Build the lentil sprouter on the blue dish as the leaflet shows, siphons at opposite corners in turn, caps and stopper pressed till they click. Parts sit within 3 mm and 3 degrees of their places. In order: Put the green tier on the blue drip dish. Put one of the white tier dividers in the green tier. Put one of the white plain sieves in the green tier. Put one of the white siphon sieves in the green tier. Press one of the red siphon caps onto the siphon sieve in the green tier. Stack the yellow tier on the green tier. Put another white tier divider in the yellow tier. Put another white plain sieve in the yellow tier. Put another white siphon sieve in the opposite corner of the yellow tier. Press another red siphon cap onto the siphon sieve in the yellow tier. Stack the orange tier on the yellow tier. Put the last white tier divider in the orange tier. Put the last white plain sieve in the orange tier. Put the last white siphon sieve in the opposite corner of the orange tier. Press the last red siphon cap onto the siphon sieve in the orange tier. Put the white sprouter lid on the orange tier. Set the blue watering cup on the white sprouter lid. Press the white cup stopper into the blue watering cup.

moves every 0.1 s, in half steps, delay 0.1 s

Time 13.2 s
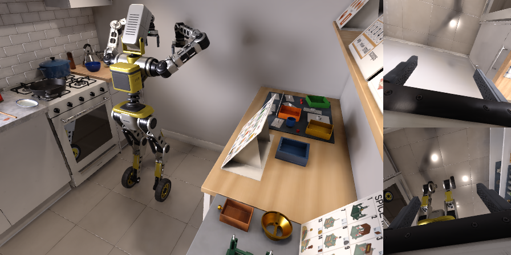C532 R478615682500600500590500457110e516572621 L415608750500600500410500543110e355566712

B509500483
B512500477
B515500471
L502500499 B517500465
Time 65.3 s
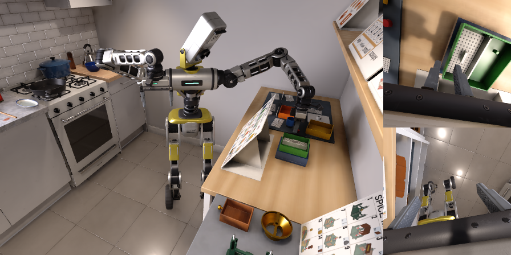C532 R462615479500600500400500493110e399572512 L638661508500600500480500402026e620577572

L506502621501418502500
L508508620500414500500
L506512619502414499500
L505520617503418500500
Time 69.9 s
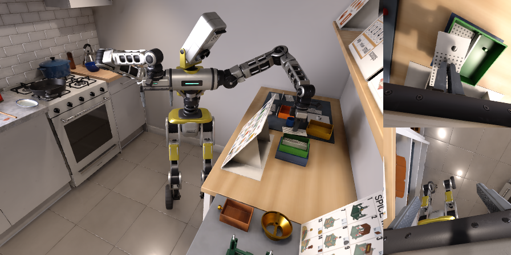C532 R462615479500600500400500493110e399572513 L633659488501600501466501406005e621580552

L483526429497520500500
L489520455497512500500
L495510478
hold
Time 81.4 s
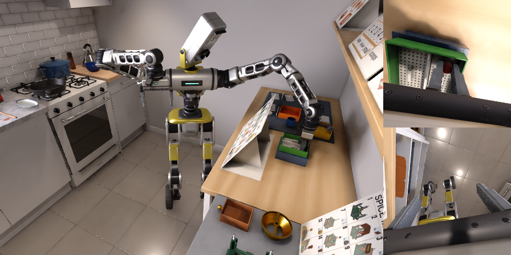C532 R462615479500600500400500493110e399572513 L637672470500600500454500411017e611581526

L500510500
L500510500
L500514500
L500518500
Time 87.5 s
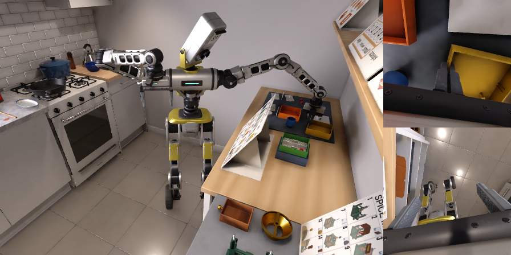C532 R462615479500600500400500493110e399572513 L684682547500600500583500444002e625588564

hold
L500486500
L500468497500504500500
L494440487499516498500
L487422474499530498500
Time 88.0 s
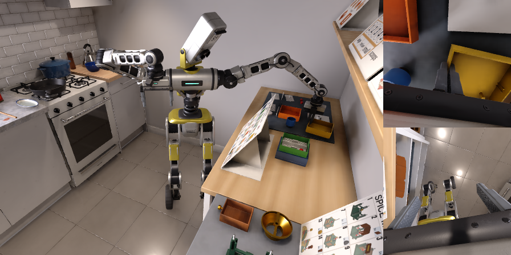C532 R462615479499600500400500493110e399572513 L683673545500600500578500437002e623583564

L475422456500552500500
L468434441500568500500
L465450435498574501500
L464462437498576501500
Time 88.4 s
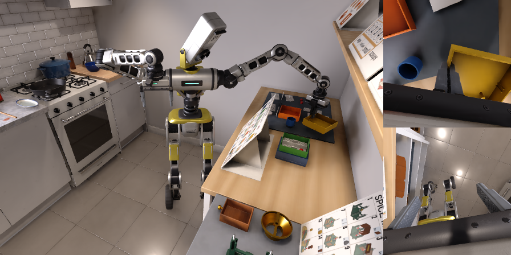C532 R462615479500600500400500493110e399572513 L676660533500600501537501407002e619574563

L466470440497578500500
L466474440497576500500
L466480440498576501500
L468484441500576500500
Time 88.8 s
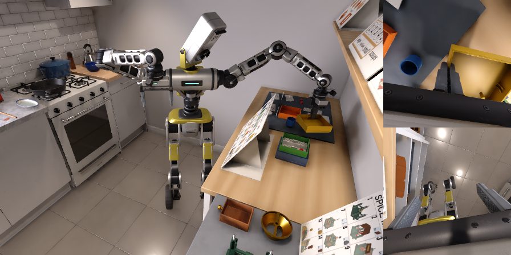C532 R462615479500600500400500493110e399572513 L669655521500600501486501401002e617572563

L469488443498576501500
L469488443498576501500e503504487
L468488441497576500500
L466490440497576500500
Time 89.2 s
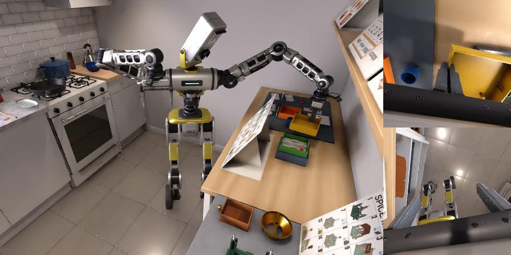C532 R462615479500600500400500493110e399572513 L661652507501600500428501430002e618573560

L465494441498576501500
L465496441500576503500
L464496437498576501500
L464498434498576501500
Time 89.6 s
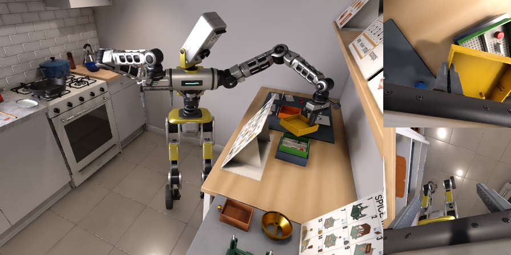C532 R462615479500600500400500493110e399572513 L655652495500600500403500474002e619577555

L460502429498576501500
L457508424498574501500
L457514422500568500500
L459520428500556500500
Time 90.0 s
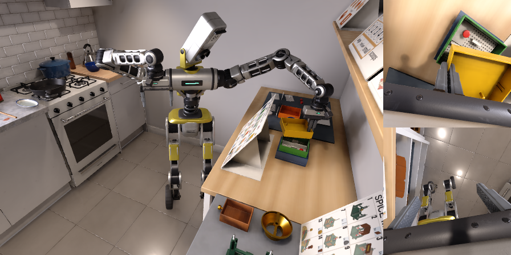C532 R462615479500600500400500493110e399572513 L646653479501600500404500529002e618580543

L470522450498536501500
L483520473498520501500
L494510489
hold
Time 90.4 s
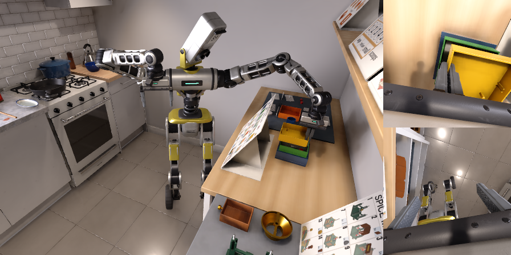C532 R462615479500600500400500493110e399572513 L642658471501600500412501547002e617582536

L500498500501500502500
hold
hold
L510500497
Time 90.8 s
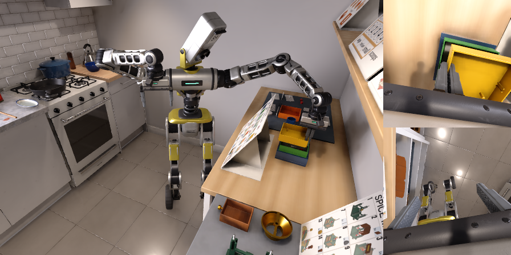C532 R462615479500600500400500493110e399572513 L642658471500600500412500547002e617582536

L518504493
L516508492501500502500
L511510494
L504510499501498502500
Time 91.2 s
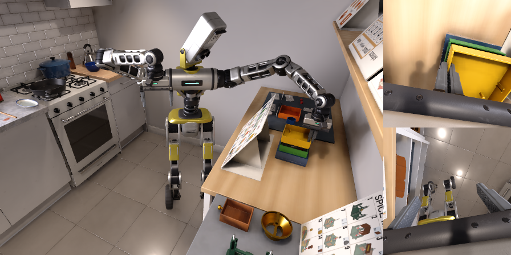C532 R462615478500600500400500493110e399572513 L645660470500600500412500547002e617585533

L500510500
L500512500
L500512500
L500510500
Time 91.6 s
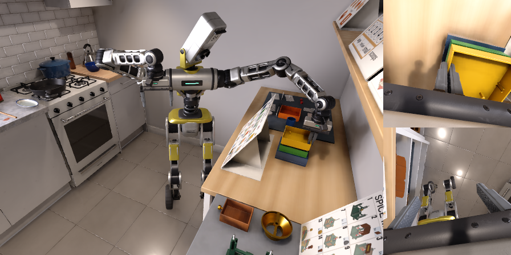C532 R462615479500600500400500493110e399572513 L645663469499600500411499546002e617586532

L498508501
L498508501
L500508503
hold
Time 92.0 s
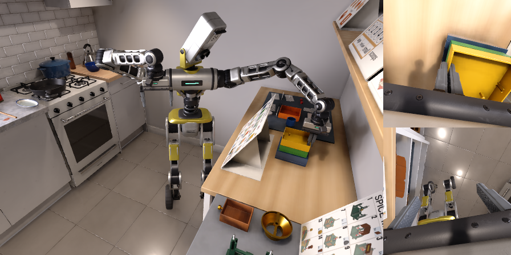C532 R462615479500600500400500493110e399572513 L645664469499600500411499546002e617587532

hold
L500502500500500500516
hold
hold
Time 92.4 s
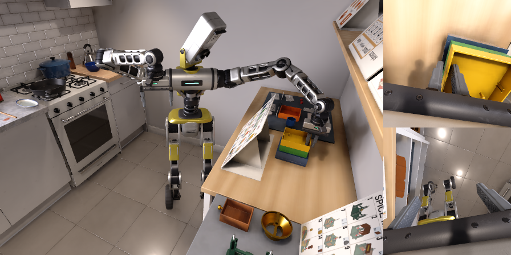C532 R462615479500600500400500493110e399572513 L645665470499600500411499546018e617587532

hold
L500496500
L500484500
L500468500
L501452507499500498500
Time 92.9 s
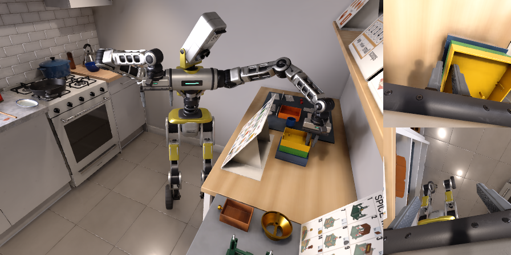C532 R462615479500600500400500493110e399572513 L645662470499600500411499546018e617586533

L502444519
L510450556
L515462591
L516478605e515476601
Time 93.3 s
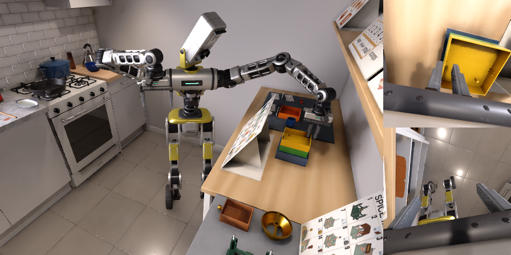C532 R462615478500600500400500493110e399572512 L646651478500600499411500546018e620580547

L516486608501500502506e496464591
L517488615e490466593
L517490623e486474599
L521494627e479476595
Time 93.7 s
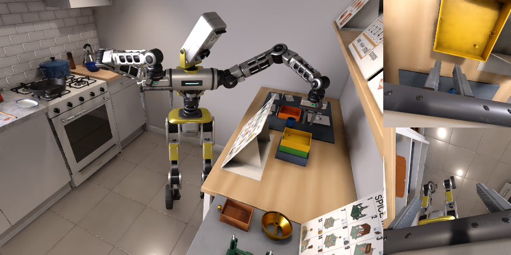C532 R461615478500600500400500493110e399572512 L650648502500600499411500546024e618574568

L520496629
L519496629503498500500
L519498629
L521500627
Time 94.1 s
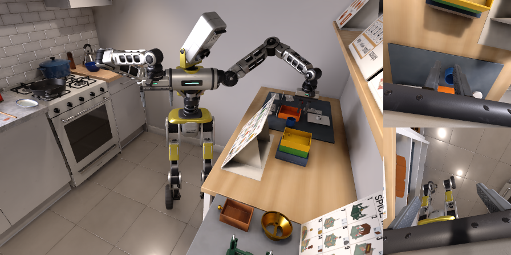C532 R462615479500600500400500493110e399572512 L654647530499600499411500546024e611570587

L521500627
L521500630502498499500
L519502629
L520506626
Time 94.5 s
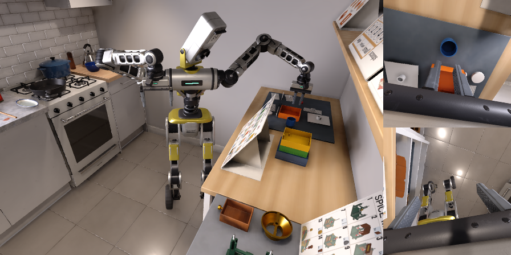C532 R462615479500600500400500493110e399572512 L659648561500600499411500545024e603570601

L520508626
L521510627
L520512626
L519516619
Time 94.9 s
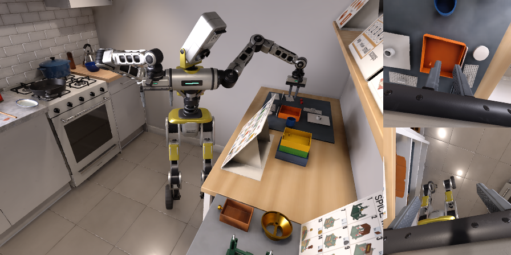C532 R462615479500600500400500493110e399572512 L663650589500600499411500545024e597574611

L517522607502498499500
L512524581
L508520551
L505512525
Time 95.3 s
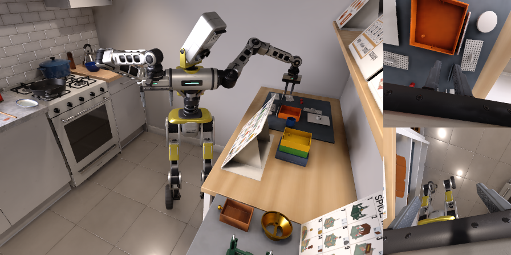C532 R462615479500600500400500493110e399572513 L665654606500600499410500544024e596580616

hold
L500502500
hold
L500500500
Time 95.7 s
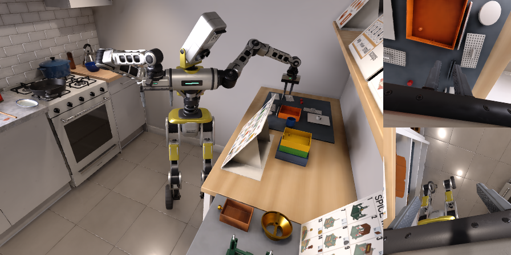C532 R462615479500600500400500493110e399572512 L665655607500600500410500544024e597580616

hold
B500500498
B500500490
B500500476
L500500497 B500500461
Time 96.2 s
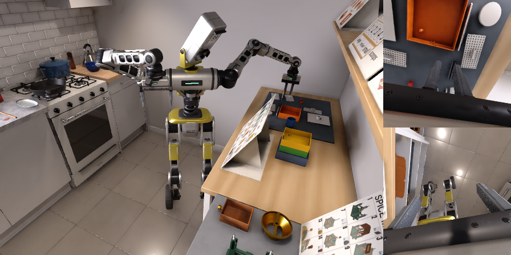C532 R459615480500600500400500496110e397572516 L667655602500600500412500547024e598580613

R497500500 B500500449
L500500497 B500500439
R499500501 B500500432
B500500429
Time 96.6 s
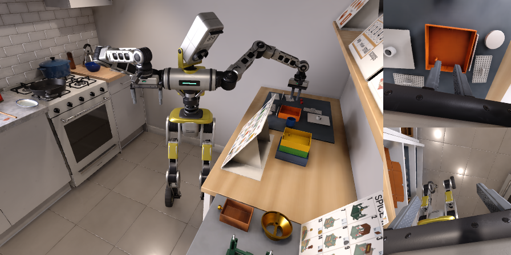C532 R442615489500600500401500514110e388572535 L669655571500600500422500562024e604580594

B500500430
L500500500 B500500433
B500500440
B500500450
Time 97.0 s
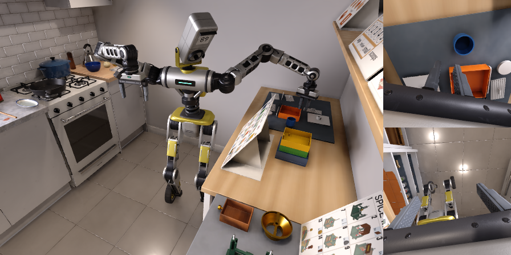C532 R428615500500600500405500532110e383572558 L666655540500600500434500575024e606580572

B500500463
B500500477
R501500498 L501500503 B498500491
B490500499
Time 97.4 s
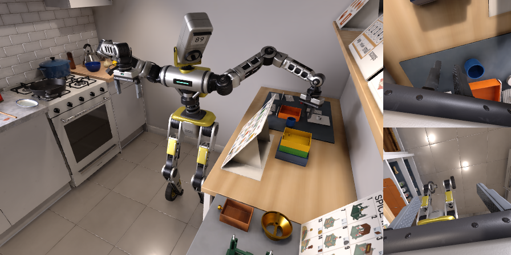C532 R421615508500600500409500541110e383572568 L662655523500600500442500581024e606580564

B475500502
L502500505 B460500501
L503500508499500502500 B450500500
R503498503 B449500500
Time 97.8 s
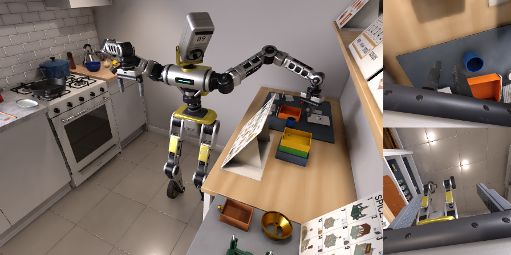C532 R428615521500600500409500541110e389572581 L669655539500600500442500581024e612580579

B455500500
B468500500
B484500500
L498500495 B497500505
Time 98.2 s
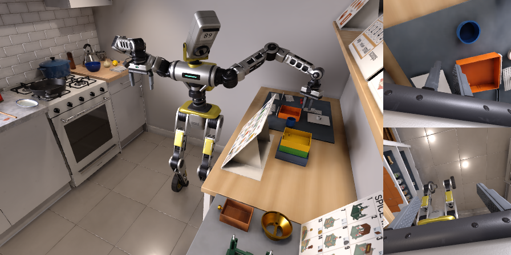C532 R434615535500600500409500541110e395572594 L675655553500600500442500581024e618580592

B502500517
B502500532
L502500505 B500500546
R502500501 B499500557
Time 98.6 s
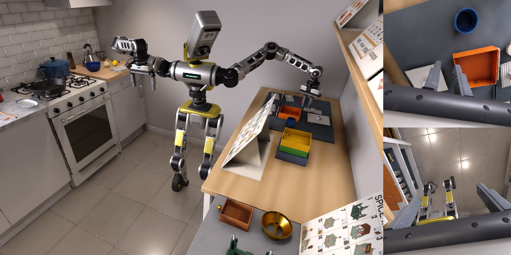C532 R440615528500600500405500533110e396572584 L678655566500600500435500576024e618580601

R501500498 L501500503 B499500565
R501500498 B500500570
B500500572
B500500570
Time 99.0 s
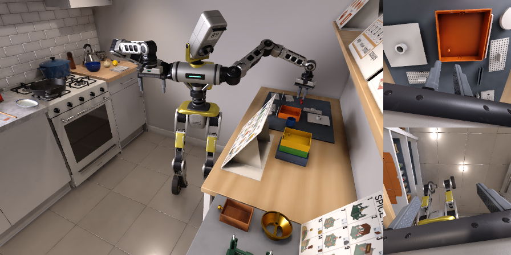C532 R457615515500600500401500512110e402572560 L682655602500600500420500561024e616581624

B500500564
B500500554
B500500543
B500500529
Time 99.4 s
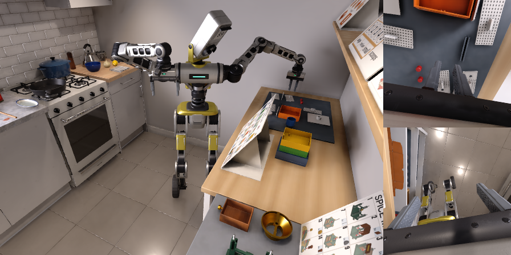C532 R471615507499600500400499497110e410572542 L679655629500600500412500547024e610581641

R498500501 L500500497 B500500514
L501500494
hold
L500500500
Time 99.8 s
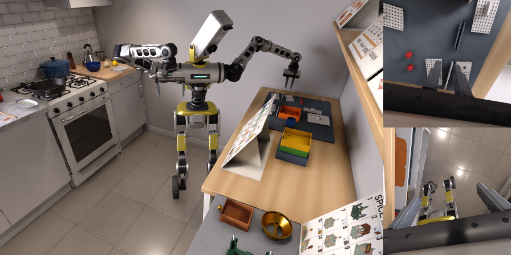C532 R474615506500600500400500493110e411572540 L678655635500600500410500544024e609580643

hold
hold
hold
L503504516
L505512535
